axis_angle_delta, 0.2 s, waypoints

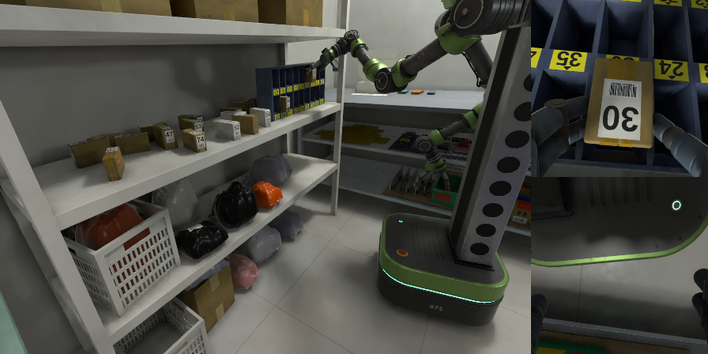R 32 -219 445, 0 0 -100, 100 0 0, 126, tips 0 -75 146, 12 74 147, -12 74 147. L 680 -237 1022, 78 -22 -59, 27 96 0, 50, tips 0 33 145, 12 -33 146, -12 -33 147. Base. Camera 302 1248 1114, 38 -83 -41, -92 -39 -6

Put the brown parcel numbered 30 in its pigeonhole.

right position: 0.0 0.0 0.0
left position: -0.1 0.0 0.0; rotation: -0.42 -0.91 -0.01 0.1; gripper: 5.4; thumb: 0.0 0.2 0.0; index: 0.0 -0.2 0.0; middle: 0.0 -0.2 0.0
base: 0.0 0.0 0.0
